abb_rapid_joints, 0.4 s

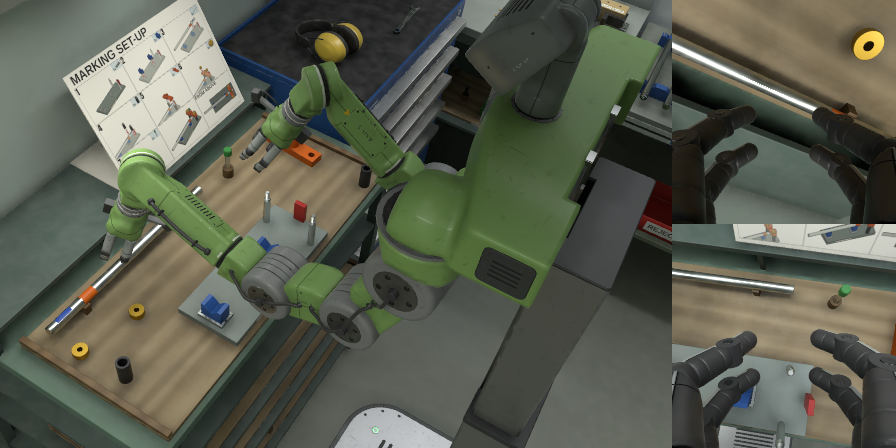R joints -10 -18 67 82 135 127 -135, 553 -115 250, 49 9 -87, 17 -99 0, 43, tips 18 -29 147, 18 30 147, -18 30 146, -18 -30 147. L joints -3 23 31 55 143 109 82, 688 172 139, 33 2 -94, -39 91 -12, 46, tips 18 31 147, 18 -31 147, -18 -31 147, -18 31 147. Torso joints 810. Base. Camera -72 826 1315, 27 -60 -75, -86 -50 10
T_ROB_R: MoveAbsJ [-10.0,-18.2,67.4,82.3,135.1,126.5,-134.8], vmax, fine, tool0;
T_ROB_R: g_MoveTo 43.4;
T_ROB_R: Set_thumb [18.4,-29.5,146.7];
T_ROB_R: Set_index [18.4,29.9,146.6];
T_ROB_R: Set_middle [-18.4,29.9,146.4];
T_ROB_R: Set_ring [-18.4,-30.1,146.7];
T_ROB_L: MoveAbsJ [-3.4,23.2,31.3,54.5,142.5,109.3,82.0], vmax, fine, tool0;
T_ROB_L: g_MoveTo 45.6;
T_ROB_L: Set_thumb [18.4,30.6,146.6];
T_ROB_L: Set_index [18.4,-31.1,146.5];
T_ROB_L: Set_middle [-18.4,-31.1,146.5];
T_ROB_L: Set_ring [-18.4,31.1,146.5];
Set_torso [809.9];
Set_base [0.0,0.0,0.0];

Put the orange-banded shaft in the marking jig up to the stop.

T_ROB_R: g_MoveTo 43.5;
T_ROB_R: Set_index [18.4,30.8,145.9];
T_ROB_R: Set_middle [-18.4,30.5,146.4];
T_ROB_R: Set_ring [-18.4,-30.2,146.7];
T_ROB_L: MoveAbsJ [-5.4,31.7,21.2,51.0,145.4,104.5,127.0], vmax, fine, tool0;
T_ROB_L: g_MoveTo 45.7;
T_ROB_L: Set_thumb [18.4,30.8,146.6];
T_ROB_L: Set_index [18.4,-31.4,146.6];
T_ROB_L: Set_middle [-18.4,-31.4,146.6];
T_ROB_L: Set_ring [-18.4,31.4,146.6];
Set_base [-0.1,0.0,0.0];
